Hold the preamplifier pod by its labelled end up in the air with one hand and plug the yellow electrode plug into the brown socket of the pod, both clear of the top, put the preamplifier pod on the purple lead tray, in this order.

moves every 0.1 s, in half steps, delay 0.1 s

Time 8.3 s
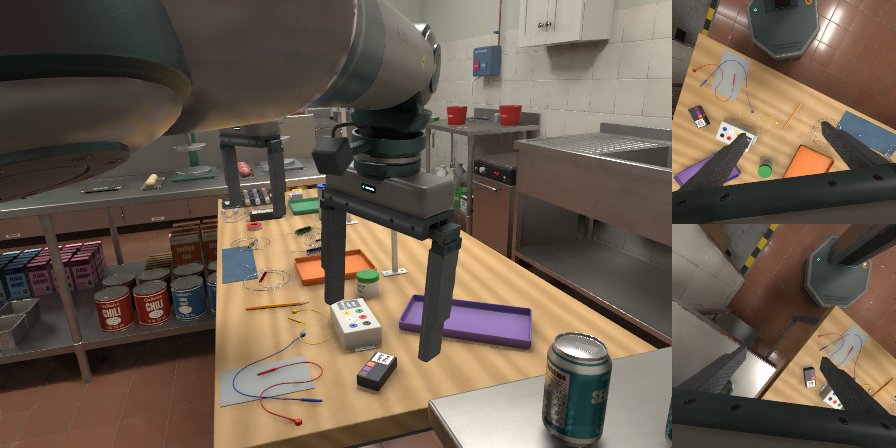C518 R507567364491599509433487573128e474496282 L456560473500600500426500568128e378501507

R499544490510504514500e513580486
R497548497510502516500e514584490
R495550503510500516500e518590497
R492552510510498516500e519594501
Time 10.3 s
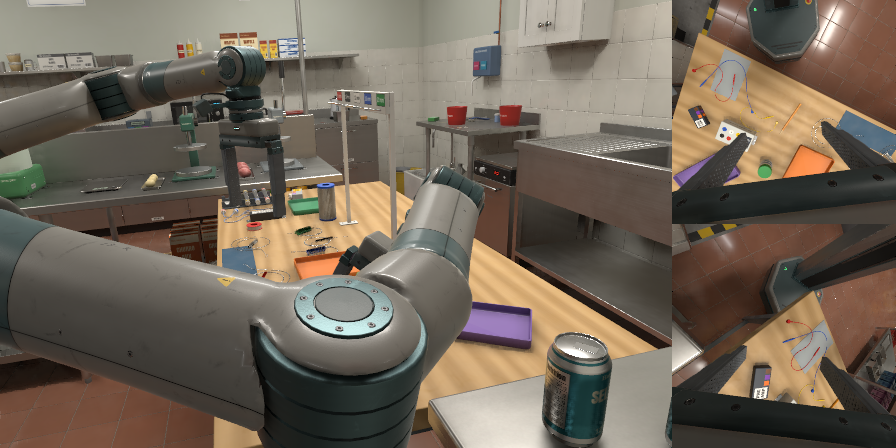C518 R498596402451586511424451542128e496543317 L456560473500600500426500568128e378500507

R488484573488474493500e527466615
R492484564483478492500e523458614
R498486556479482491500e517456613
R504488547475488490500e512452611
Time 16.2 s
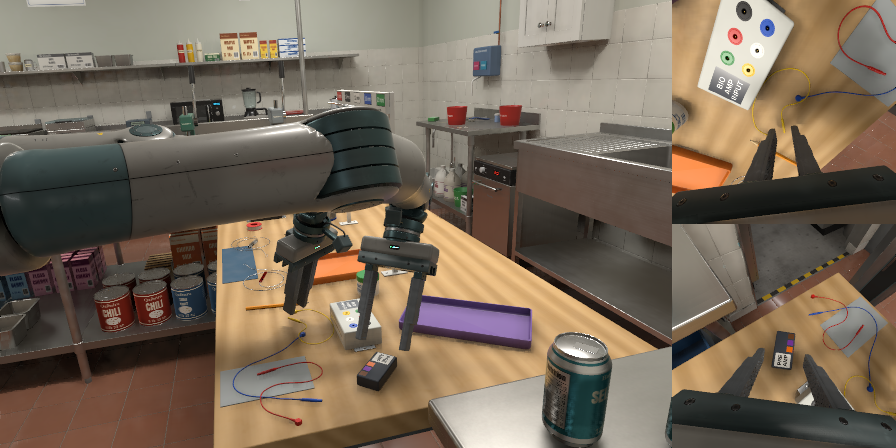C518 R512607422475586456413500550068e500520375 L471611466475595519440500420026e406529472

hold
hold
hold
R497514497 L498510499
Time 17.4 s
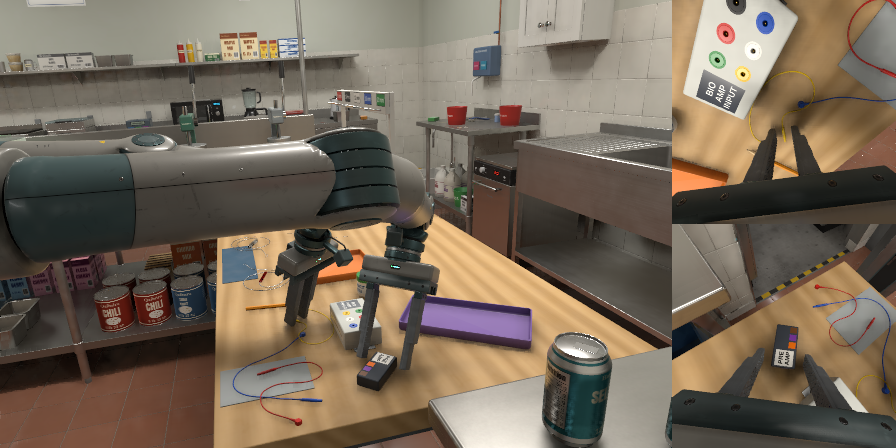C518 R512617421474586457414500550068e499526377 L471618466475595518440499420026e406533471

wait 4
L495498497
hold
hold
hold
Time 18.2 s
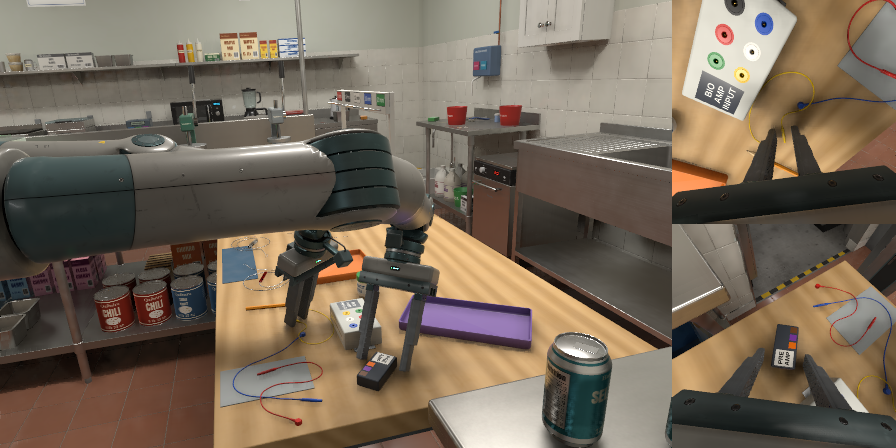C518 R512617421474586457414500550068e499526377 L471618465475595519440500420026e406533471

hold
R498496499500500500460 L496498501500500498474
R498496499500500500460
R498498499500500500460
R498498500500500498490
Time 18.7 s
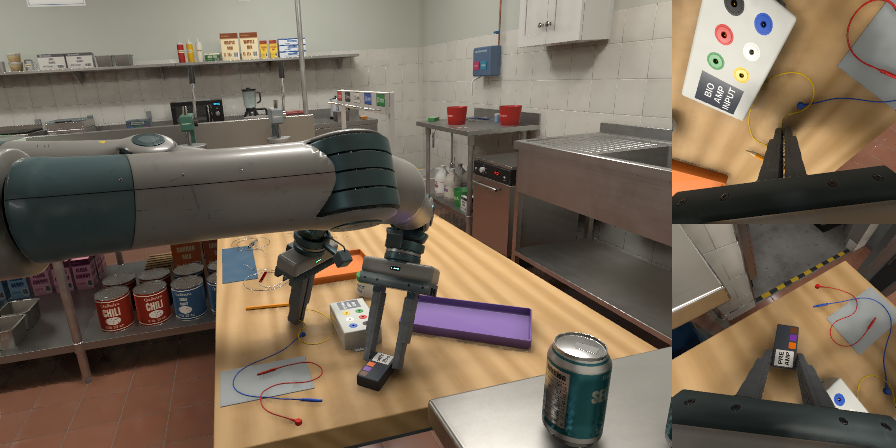C518 R512617421474586457414500550039e499526377 L471618465475595518440500420004e406533471

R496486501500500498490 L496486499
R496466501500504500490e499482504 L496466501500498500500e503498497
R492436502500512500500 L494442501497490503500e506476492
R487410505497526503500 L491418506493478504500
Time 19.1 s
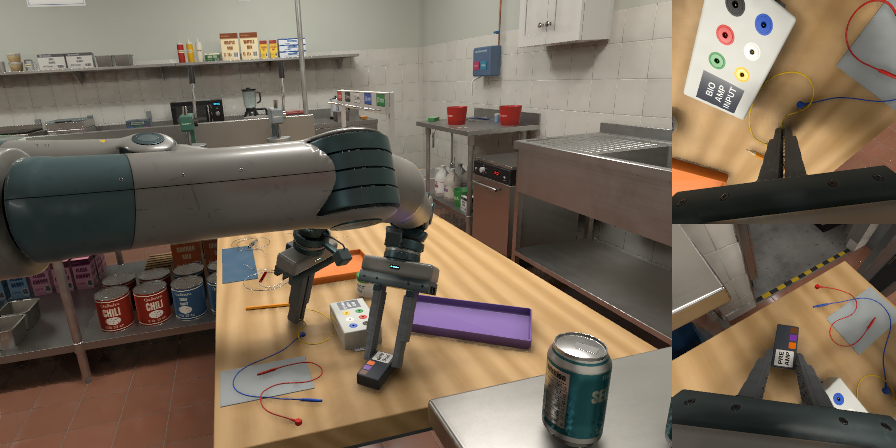C518 R512616421475586457414500551039e499525376 L471617465475595518440500420004e406532472

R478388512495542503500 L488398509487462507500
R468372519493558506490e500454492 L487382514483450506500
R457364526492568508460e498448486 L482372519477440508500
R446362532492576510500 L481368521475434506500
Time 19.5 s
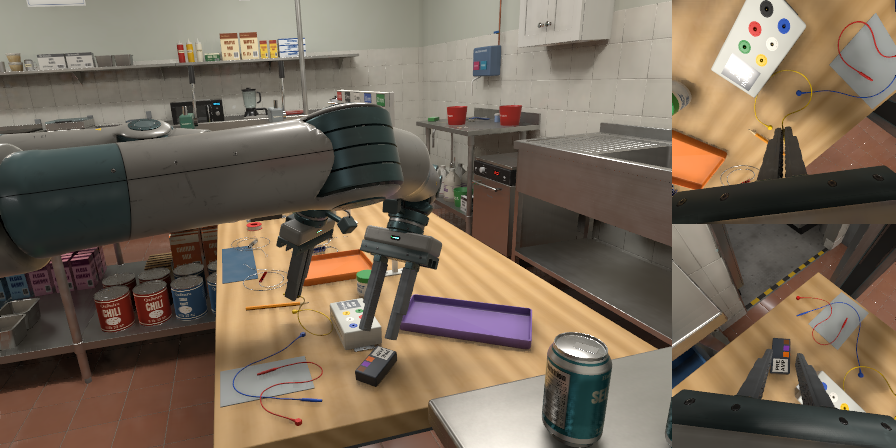C518 R509598423464585462428500569030e500516373 L470600467470595506458492410004e405523474

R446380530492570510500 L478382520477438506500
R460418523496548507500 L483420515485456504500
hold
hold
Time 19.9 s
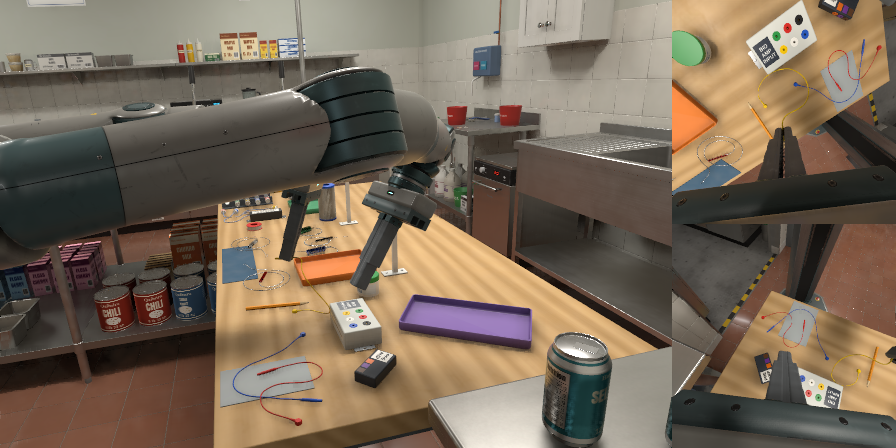C518 R502581428449582475456500590000e500510368 L468584470468594486487481403004e403518478

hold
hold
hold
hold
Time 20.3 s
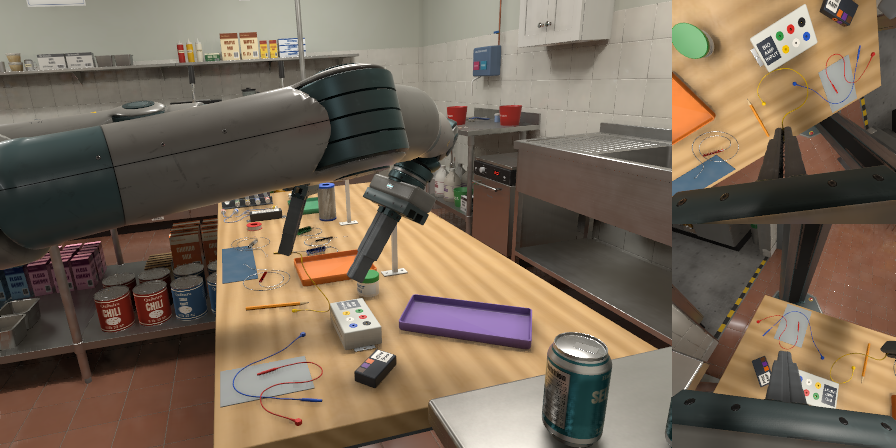C518 R502580428448582476457500591000e500510368 L468583470468593485489480403004e403518478

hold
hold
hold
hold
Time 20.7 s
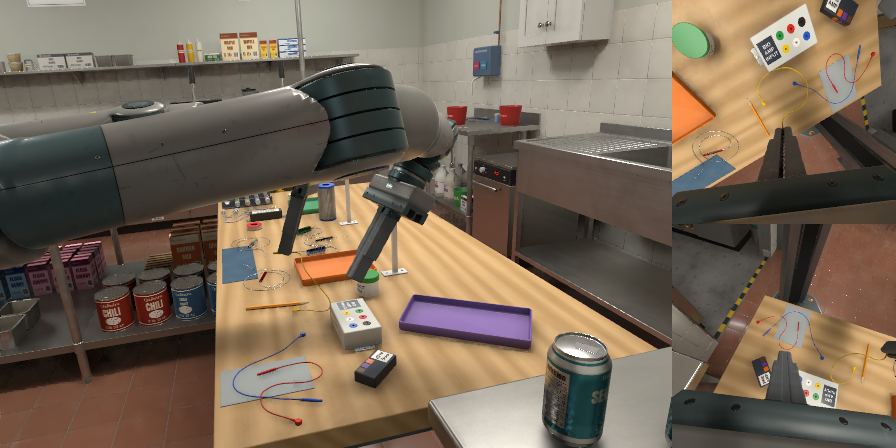C518 R501580428448582476457500590000e500510368 L468583470468594485489480403004e403518478

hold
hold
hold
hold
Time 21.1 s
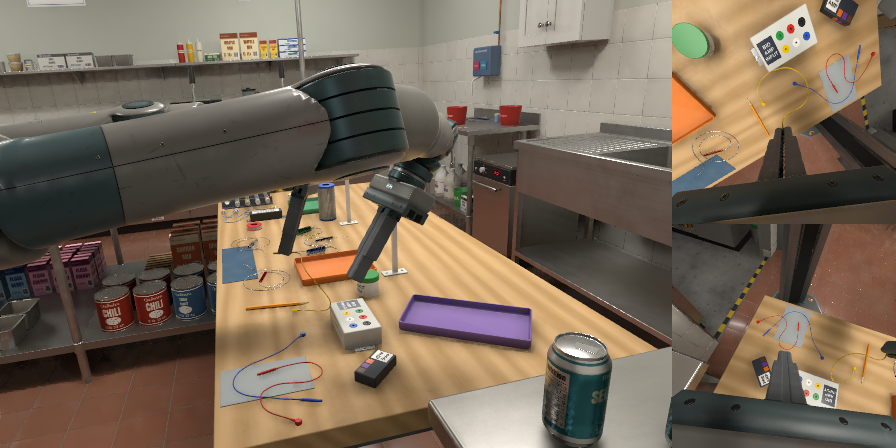C518 R501580428448582476457500590000e500510368 L468583470468594485489480403004e403518478

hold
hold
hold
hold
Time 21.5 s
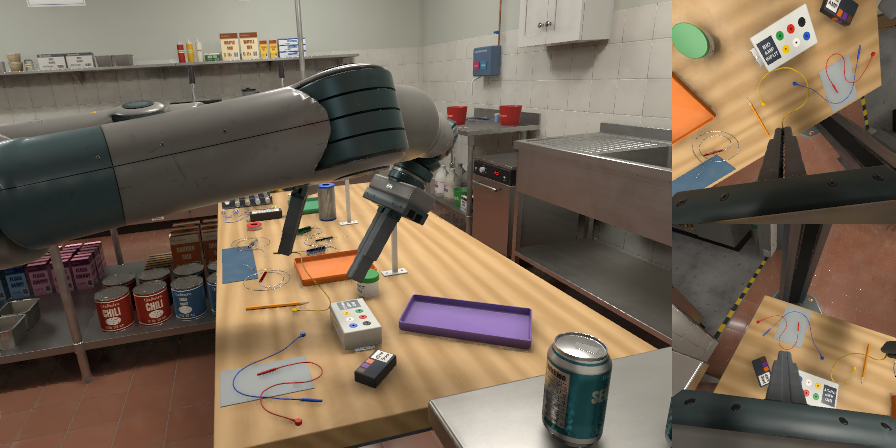C518 R501580428448582476457500590000e500510368 L468583470468594485489480403004e403518478

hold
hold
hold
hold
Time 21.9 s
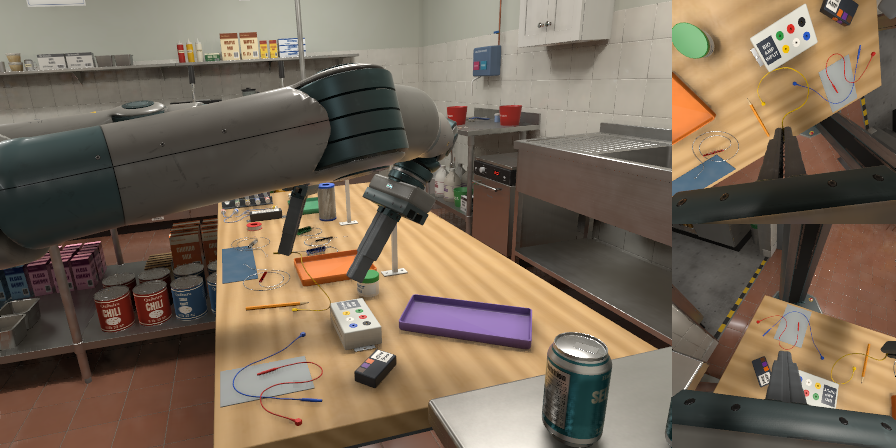C518 R501580428448582476457500590000e500510368 L468583470468594485489480403004e403518478

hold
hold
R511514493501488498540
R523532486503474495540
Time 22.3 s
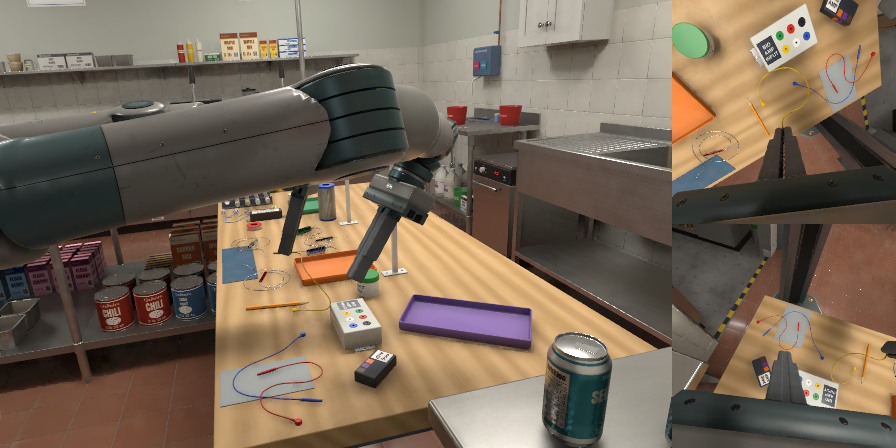C518 R501580428448582476457500590000e500510368 L468583470468594485489480403004e403518478

R534554481504456493540
R538568480504444493531
R534576481506438492500
R529580484506438492500e495530536
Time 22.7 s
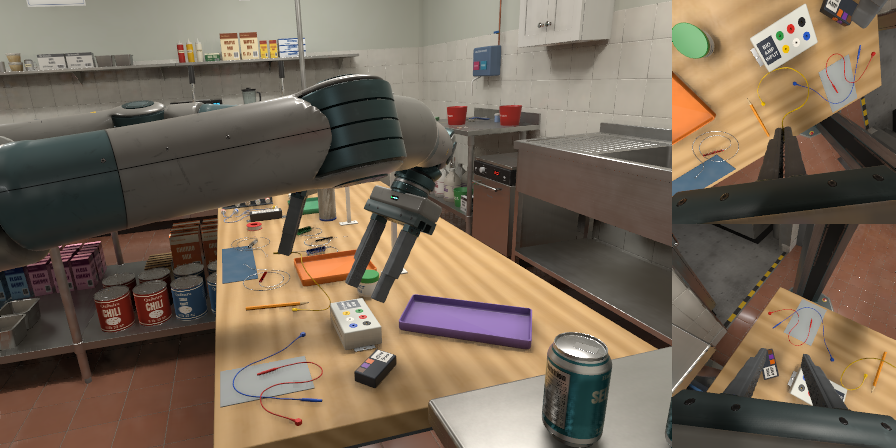C518 R506587426455584468441499581068e500513371 L468583470468594485489480403004e403518478

R521578486506448492500
R514574490504460493500
R507566494503476495500
R503558497
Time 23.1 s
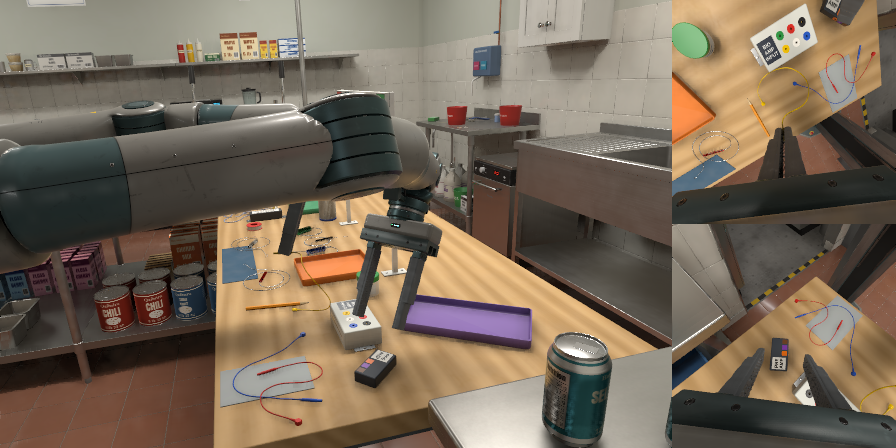C518 R511601423470586459419500558068e500519375 L468583470468594485489480403004e403518478

R500538500
hold
hold
hold
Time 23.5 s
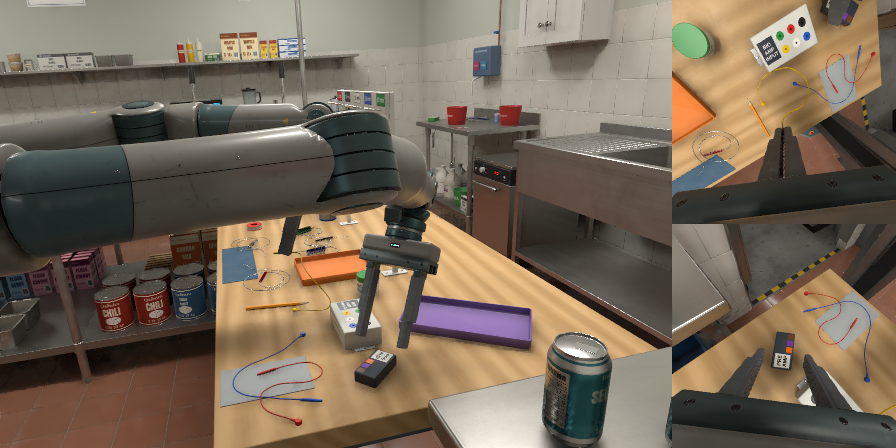C518 R511607423472586458417500556068e499521376 L468583470468594485489480403004e403518478

hold
hold
R500514498
R500530498
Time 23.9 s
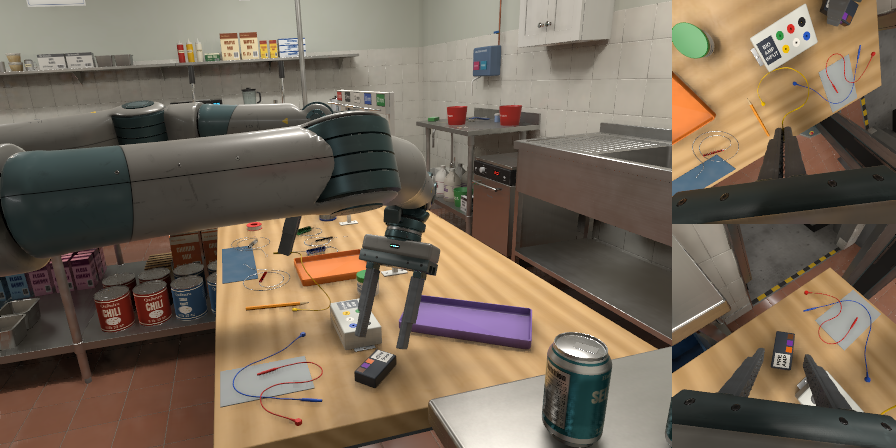C518 R511607423472587458417500556068e499521376 L468583470468594485489480403004e403518478

R499540496
R497540497
R498534499
R498528499e495516514
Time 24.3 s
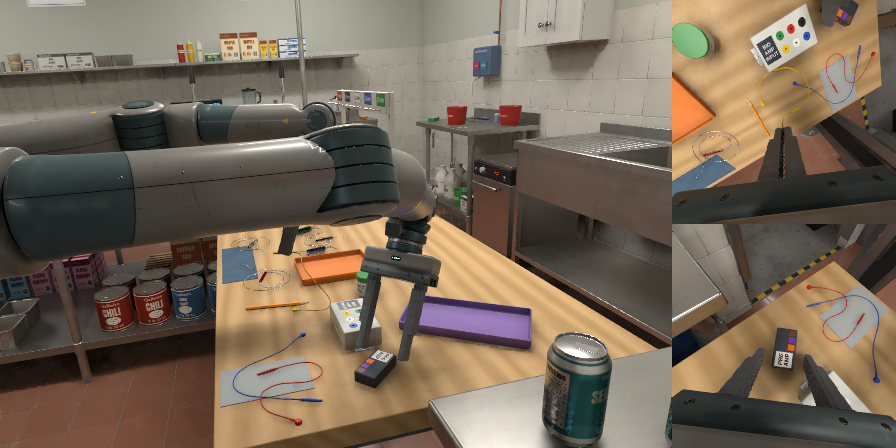C518 R512613423472586458417500556068e499525377 L468583470468594485489480403004e403518478

R498518499
hold
R496502501
hold
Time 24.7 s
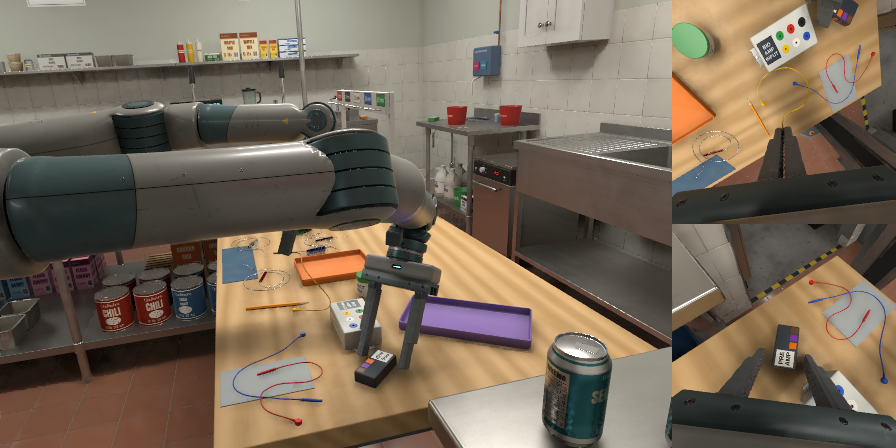C518 R512617423472586458417500556068e499526378 L468583470468594485489480403004e403518478

hold
hold
R498496499500502500460
R498496499500502500460
R498496499500500500460
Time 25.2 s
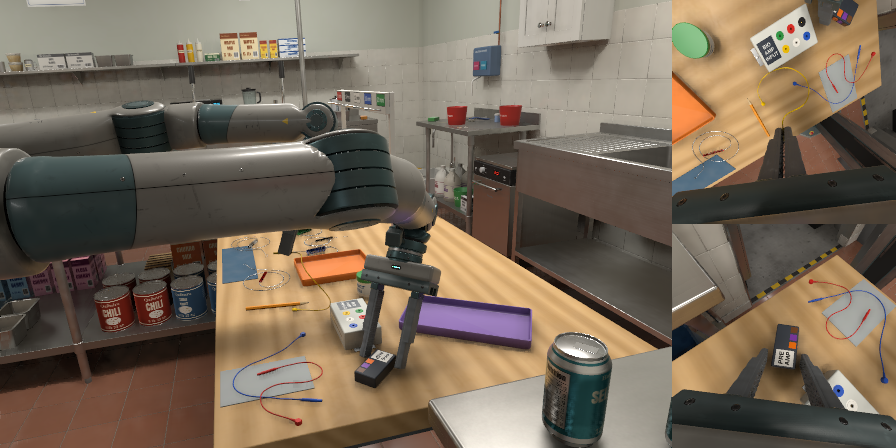C518 R512617423472587458417500556042e499526378 L468583470468594485489480403004e403518478

R496498499500500500490
R496486501500500500490 L494490500498498500500
R494466501500504500490 L490478502496492499500
R492438502500512500500 L489464507494486500500
R487412505499524502500 L486452512492478500500
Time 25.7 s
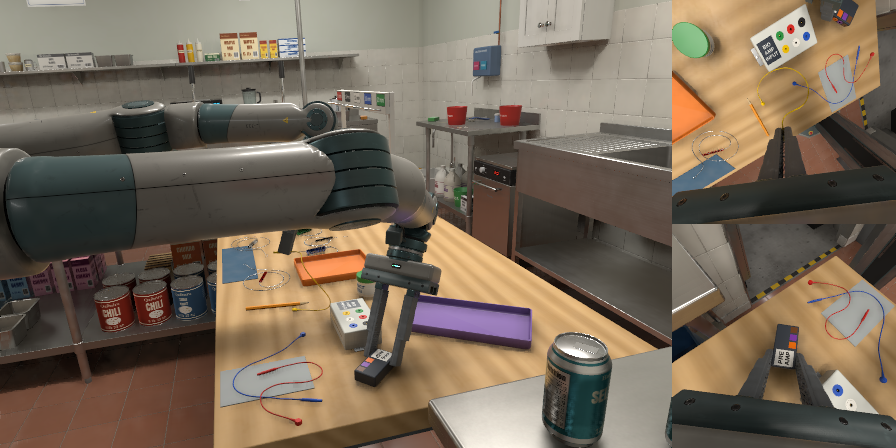C518 R512615423471587459418500557039e499525377 L468581471468593483491479403004e402517480

R480388509495540503500e501460489 L483440513490472501500
R469372516493554506500e499450490 L481430515487464499500
R458364523492566508500e500448484 L482420517485458498500
R448362530492572510500e500448475 L480414520481452497500
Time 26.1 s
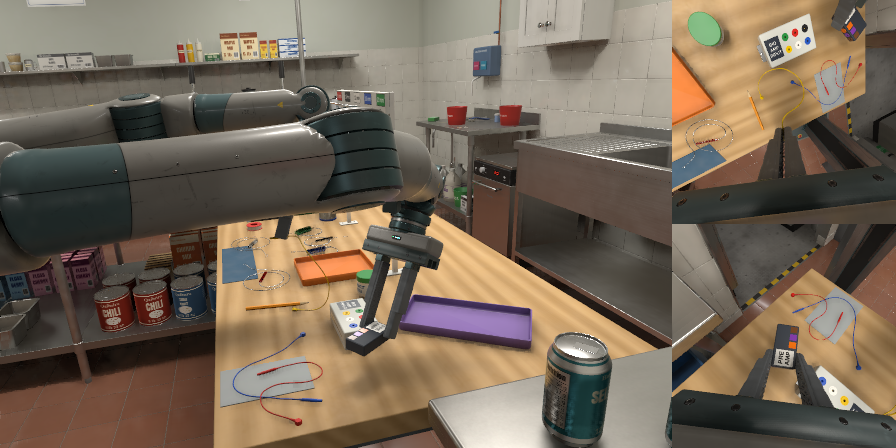C518 R509601424464586463429500570039e500519374 L466574472471592475503475403004e400514484

R439364534493576512500 L480410520478450495500
R433370538495578514500 L482410517478448495500
R428376541495580514500 L484408517480446493500
R424380542498582515500e503458431 L486408516480444493500
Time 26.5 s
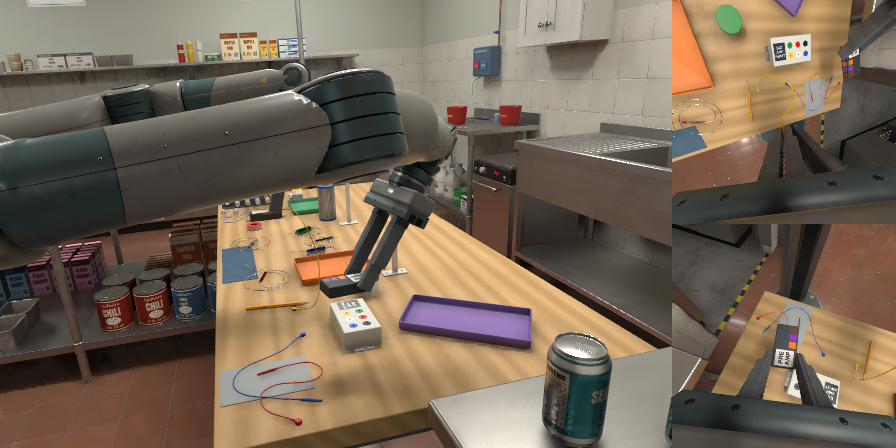C518 R501580430448582478462500593039e500510368 L464561476482590460528465410004e391509496

R419384546500582515500e500458421 L485406514481444490500
R414386549500582515500e497458416 L486404512481446488500
R408388553502580514500e495462415 L491406504482450488500
R404390554503578514500e491460418 L500414494482454488500
